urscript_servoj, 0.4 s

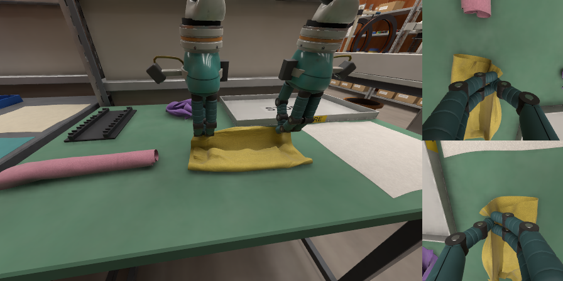R joints 91 67 -89 108 84 -68 -117, 474 -219 56, 16 0 -99, -99 0 -16, 0, tips 0 -6 147, 12 5 147, -12 5 148. L joints 108 25 -99 84 -83 65 79, 479 -38 55, 15 0 -99, 99 0 15, 0, tips 0 4 146, 12 -1 146, -12 -3 147. Torso joints 483. Base. Head -9 31. Camera 197 -13 202, 84 -13 -52, -15 -99 0
servoj([1.5861, 1.1626, -1.5507, 1.8925, 1.4703, -1.1909, -2.0463]) # right
rq_move(255) # right
set_thumb([0.000, -0.006, 0.147]) # right
set_index([0.012, 0.005, 0.147]) # right
set_middle([-0.012, 0.005, 0.148]) # right
servoj([1.8886, 0.4419, -1.7307, 1.4603, -1.4541, 1.1427, 1.3807]) # left
rq_move(255) # left
set_thumb([0.000, 0.004, 0.146]) # left
set_index([0.012, -0.001, 0.146]) # left
set_middle([-0.012, -0.003, 0.147]) # left
set_torso([0.483])
set_base([0.000, 0.000, 0.0000])
set_head([-0.1491, 0.5485])

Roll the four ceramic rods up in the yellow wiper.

servoj([1.5775, 1.2379, -1.5559, 2.0860, 1.3208, -1.1707, -1.8844]) # right
set_thumb([0.000, 0.008, 0.140]) # right
set_index([0.012, -0.005, 0.143]) # right
set_middle([-0.012, -0.006, 0.143]) # right
servoj([1.9486, 0.4724, -1.7706, 1.6647, -1.5862, 1.0982, 1.6073]) # left
set_thumb([0.000, -0.007, 0.140]) # left
set_index([0.012, 0.006, 0.142]) # left
set_middle([-0.012, 0.006, 0.143]) # left
